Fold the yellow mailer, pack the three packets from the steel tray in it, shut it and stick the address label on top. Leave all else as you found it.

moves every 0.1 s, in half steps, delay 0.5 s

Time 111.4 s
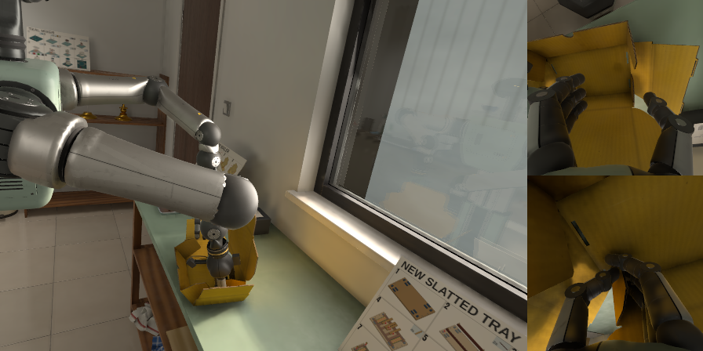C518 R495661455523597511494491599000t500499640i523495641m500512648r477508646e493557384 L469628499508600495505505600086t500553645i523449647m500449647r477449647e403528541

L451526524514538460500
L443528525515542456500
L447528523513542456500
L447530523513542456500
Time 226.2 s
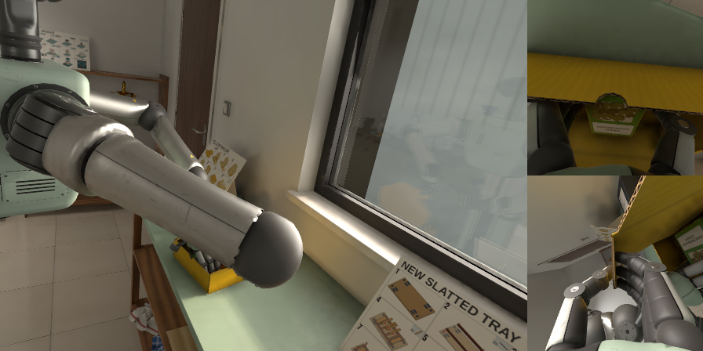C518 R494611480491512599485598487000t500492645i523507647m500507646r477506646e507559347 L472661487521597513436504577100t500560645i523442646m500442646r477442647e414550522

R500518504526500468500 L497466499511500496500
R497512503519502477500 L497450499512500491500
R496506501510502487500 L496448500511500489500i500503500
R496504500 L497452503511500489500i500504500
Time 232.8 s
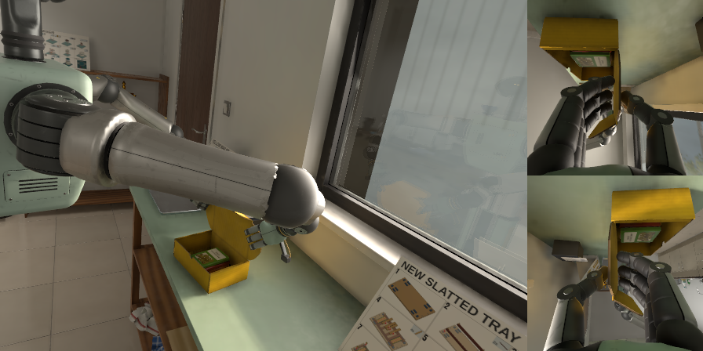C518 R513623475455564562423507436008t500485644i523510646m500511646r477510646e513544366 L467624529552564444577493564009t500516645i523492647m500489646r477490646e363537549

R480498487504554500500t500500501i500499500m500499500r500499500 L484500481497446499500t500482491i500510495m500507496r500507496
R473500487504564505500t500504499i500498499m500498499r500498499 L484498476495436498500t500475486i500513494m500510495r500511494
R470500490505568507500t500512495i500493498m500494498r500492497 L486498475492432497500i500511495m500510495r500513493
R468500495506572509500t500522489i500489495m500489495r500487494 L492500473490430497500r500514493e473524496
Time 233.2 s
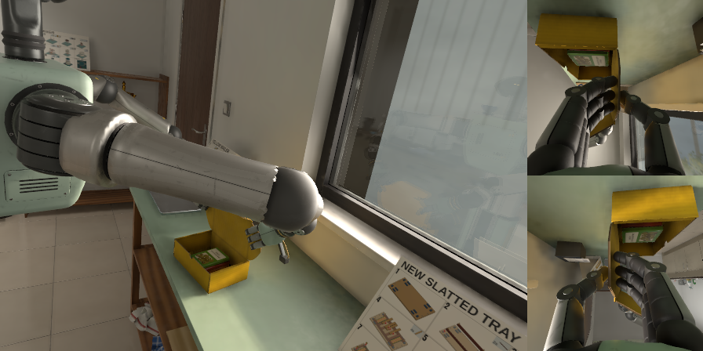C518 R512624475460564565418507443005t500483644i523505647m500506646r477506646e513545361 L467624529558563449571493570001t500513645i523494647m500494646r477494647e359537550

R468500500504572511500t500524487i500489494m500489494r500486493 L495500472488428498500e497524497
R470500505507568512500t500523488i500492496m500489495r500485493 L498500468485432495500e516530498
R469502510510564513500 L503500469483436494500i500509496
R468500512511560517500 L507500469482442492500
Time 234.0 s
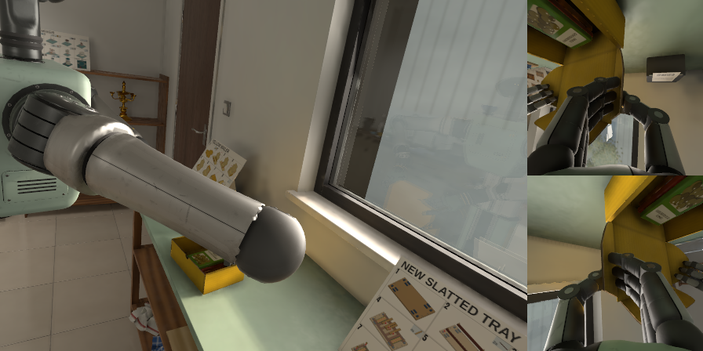C518 R503624473525559577406496534000t500487643i523499644m500502645r477505646e508556347 L464625520580559510483505598000t500511644i523498645m500496645r477493646e346548549

R477508501517510495500t500521489i500490494m500489494 L498506479504490483500i500511495r500515493e535544484
R478510494517504489500e486540531 L493508481508496482500t500479489i500513493r500513493e531550481
R480512493517504489500e479554530 L491508482510498481500e531558475
R479516491516502487500e473558524 L489512483511500479500e521568470
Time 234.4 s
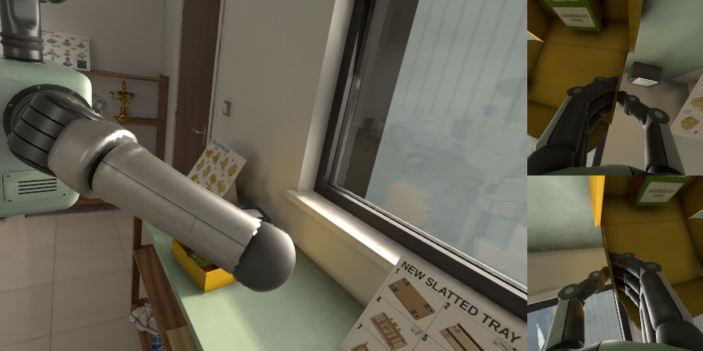C518 R499624476545556569425482563000t500487643i523500645m500502645r477504646e507565356 L465625516577556531451519585000t500510643i523497646m500495645r477494646e355557547

R477522485519496482500 L483518483516504476500e501574465
R475530480521490477500 L477526481520510475500e479574463
R473538476521484477500e467550481 L475534480523516472500e459570462
R474546478521484477500e459554471 L475540480525516471500e456566459
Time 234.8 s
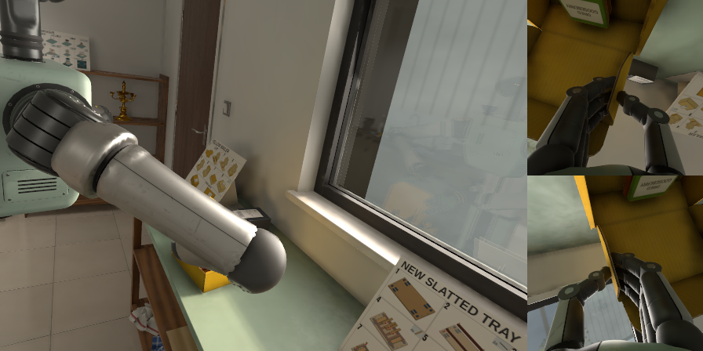C518 R496626475552545573428478565000t500487643i523500645m500502645r477504646e504573362 L464627513580546538448522583000t500510643i523496646m500495645r477495646e360567543

R477552479520490475500e449560479 L477544481524512473500e469564454
R481554484516494476500t500520490m500488493e448560488 L483544483523508476500e479560452
R486552486513494480500e451552489 L488542485521508481500e482554453
R493540492508496488500e465534492 L494530490515506488500i500514493m500511495r500515494e487536467
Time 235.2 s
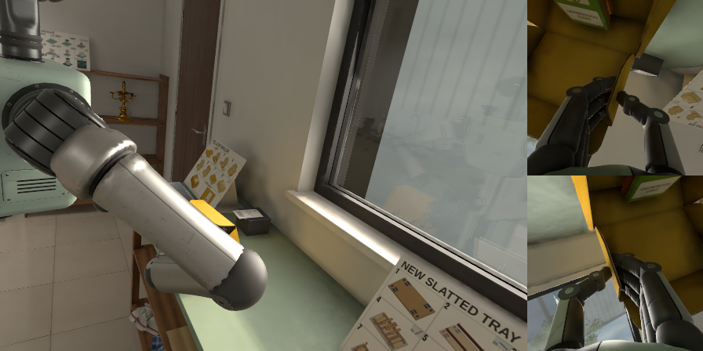C518 R492630471553525581421480557000t500487643i523500645m500502646r477504646e498584361 L459631509589526537457521588000t500510643i523496646m500495645r477494646e356581536

R497524497503498497500 L499516492506504493500
hold
Lt500480490i500515492
L502498495501502502500
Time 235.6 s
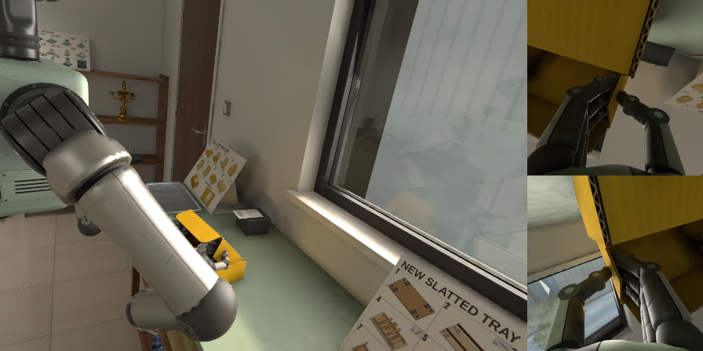C518 R488638467550503586414488550000t500487643i523500645m500503646r477505645e487595358 L455639507594504534466513593000t500509643i523496646m500494645r477494646e350594526

hold
hold
Lt500490495i500508496m500506497r500507497
L500500496t500499500i500501500m500501500r500501500e491500499
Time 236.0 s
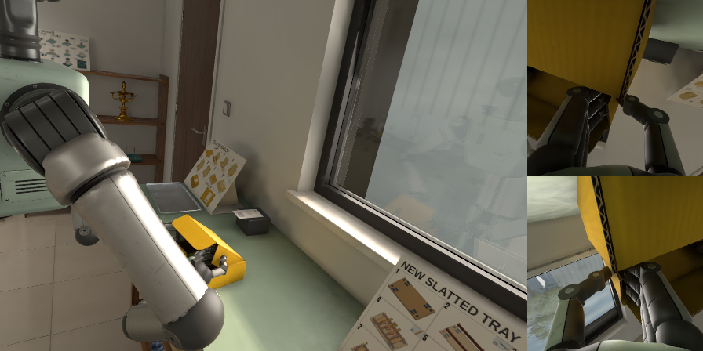C518 R487640467550499587414489549000t500487643i523500645m500502646r477505645e485598357 L455641506594500533467511594000t500510643i523496647m500495646r477494646e349596524

Lt500501500i500499500m500499500r500499500e488502498
hold
Lt500500499i500499499m500499499r500499499
Lt500500499i500499500m500499500r500499500
Lt500504500i500495500m500495500r500495500
Lt500510501i500488500m500489501r500489501
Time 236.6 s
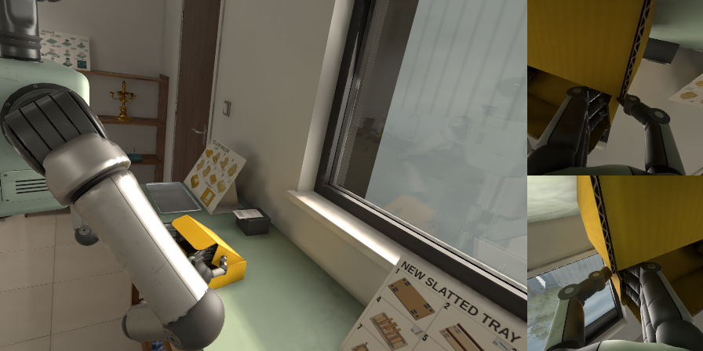C518 R487640466550499587414489549000t500487643i523500645m500502646r477505645e485598357 L454641506594500533467511594000t500512644i523495647m500494646r477493647e348597524

Rt500519491i500489494m500487493 Lt500516501i500485500m500486501r500487500
Lt500519500i500485500m500487501r500487500
Lt500513500m500491500
Lt500503500
Lt500497500
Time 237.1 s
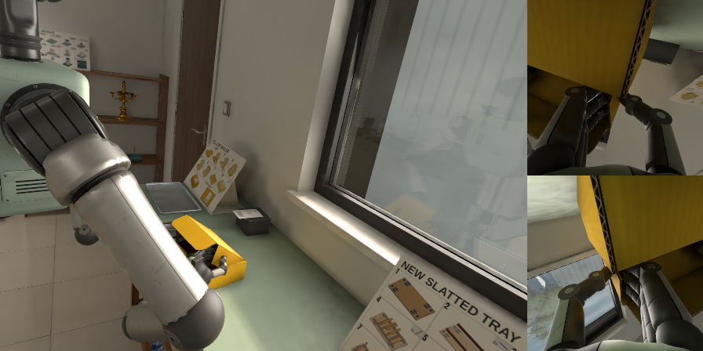C518 R487640467550499587414489549000t500487643i523500645m500502646r477505645e485598357 L454641506595501533468511594006t500515644i523492647m500491646r477490646e348597524

L497498499t500495500e492502497
L495498498e485504495
L493498498e483504494
L486498497499504503500e474494504
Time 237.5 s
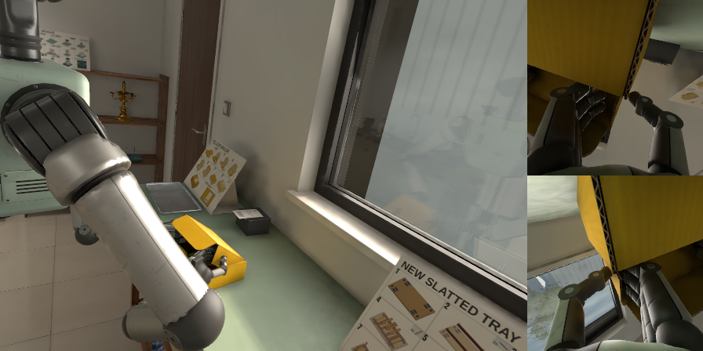C518 R487640467550499587414489549000t500487643i523500645m500502646r477505645e485598357 L455641506595501532468511594038t500532644i523476647m500477647r477477646e348597524

L477496496498512507500e461474520
L463494498497524514500
L447488502494538522500
Rm500486492r500486494 L437484510494548528500
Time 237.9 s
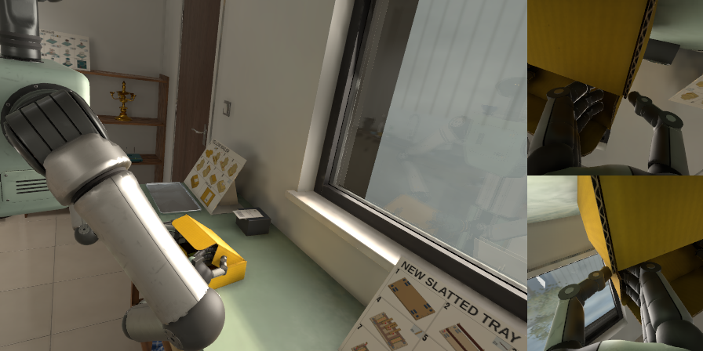C518 R487640467550499587414489549000t500487643i523500645m500502646r477505645e485598357 L454641505595501532468511594035t500528644i523475647m500475646r477475646e345597523

L438478518494554533500
L456470513502554532500
L477458496516550530500
L502450473533546524500
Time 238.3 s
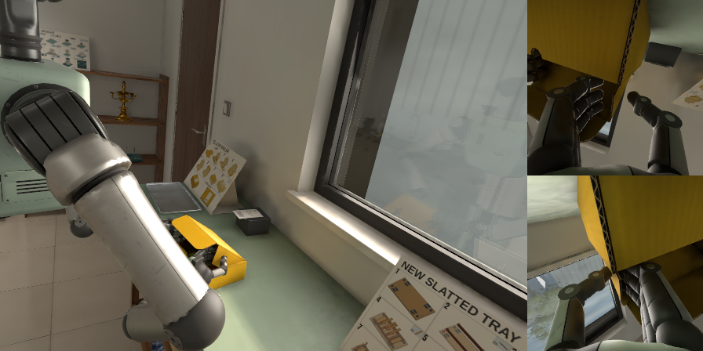C518 R487640467550499587414489549000t500487643i523500645m500502646r477505645e485598357 L448641504598509520479511597035t500527644i523475647m500475646r477475646e334585531

L524442456546542518500
L534436446553542515500
L537434440555540515500
L537434440557540514500e567466527
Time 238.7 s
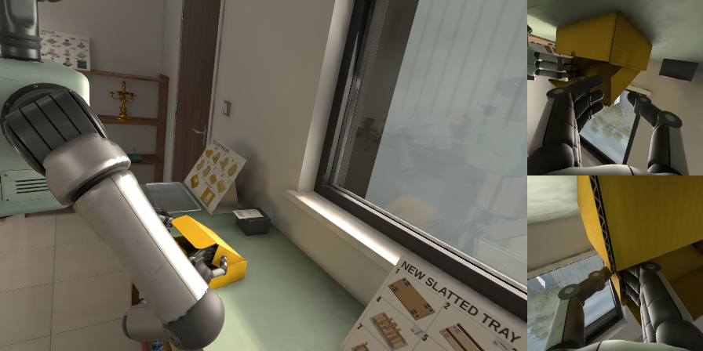C518 R487640467550499587414489550000t500487643i523500645m500502645r477505645e485598357 L437636506594531484513510599034t500527644i523475647m500475646r477475646e320558540

L537438440555540513500e592460532
L543448444547534511500
L551468454533522508500
L558486462519514505500
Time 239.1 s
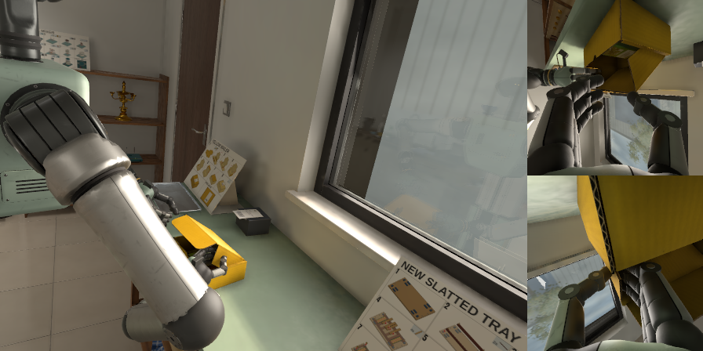C518 R487640467550499587414489550000t500487643i523500645m500502645r477505645e485598357 L441624497581551471543481588034t500527644i523475647m500475646r477475646e323549544

L557506471508506503500
L547518482
L527526492
Rt500519491i500488493r500487495 L513526499
